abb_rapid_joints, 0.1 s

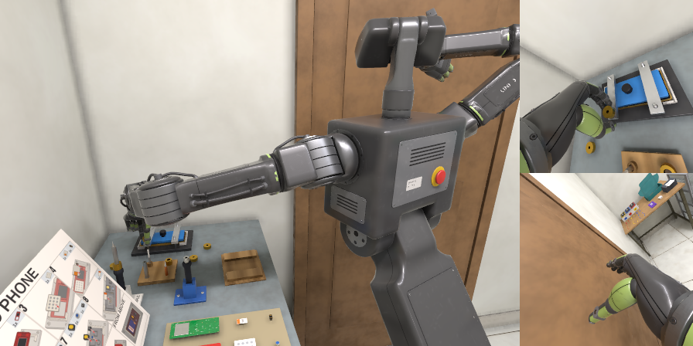R joints 34 144 30 141 -81 115 15, 215 -382 586, 82 -55 -14, -57 -80 -20, 96, tips 15 -12 123, 21 106 124, 4 106 125, -13 107 122, -28 104 102. L joints 59 72 -74 73 84 -38 0, 529 520 60, -1 1 -100, -100 1 1, 29, tips 15 -25 124, 24 -69 125, 6 -69 125, -10 -43 56, -22 -41 51. Torso joints 433. Base. Camera -447 625 578, 83 -46 -32, -49 -87 -2
T_ROB_R: MoveAbsJ [33.9,144.2,30.2,140.8,-81.1,114.9,15.1], vmax, fine, tool0;
T_ROB_R: g_MoveTo 96.0;
T_ROB_R: Set_thumb [14.9,-12.0,123.1];
T_ROB_R: Set_index [21.1,105.7,124.2];
T_ROB_R: Set_middle [3.9,106.3,125.3];
T_ROB_R: Set_ring [-12.5,106.7,121.6];
T_ROB_R: Set_little [-28.1,104.4,102.2];
T_ROB_L: MoveAbsJ [59.3,71.7,-73.9,72.6,84.2,-38.3,-0.2], vmax, fine, tool0;
T_ROB_L: g_MoveTo 28.8;
T_ROB_L: Set_thumb [15.0,-25.2,124.0];
T_ROB_L: Set_index [24.0,-69.2,125.0];
T_ROB_L: Set_middle [6.4,-68.7,125.2];
T_ROB_L: Set_ring [-10.5,-42.9,56.1];
T_ROB_L: Set_little [-22.4,-41.4,50.9];
Set_torso [433.1];
Set_base [0.0,0.0,0.0];

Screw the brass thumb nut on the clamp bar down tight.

T_ROB_R: MoveAbsJ [33.9,144.2,30.3,140.4,-81.1,115.0,14.6], vmax, fine, tool0;
T_ROB_L: MoveAbsJ [55.6,71.8,-69.1,79.0,62.5,-43.2,31.8], vmax, fine, tool0;
T_ROB_L: g_MoveTo 31.8;
T_ROB_L: Set_thumb [15.0,-24.1,124.0];
T_ROB_L: Set_index [24.0,-70.2,125.0];
T_ROB_L: Set_middle [6.4,-70.5,125.2];
T_ROB_L: Set_ring [-10.5,-41.9,60.1];
T_ROB_L: Set_little [-21.3,-39.7,55.6];
Set_torso [430.9];
Set_base [-0.1,0.0,0.0];
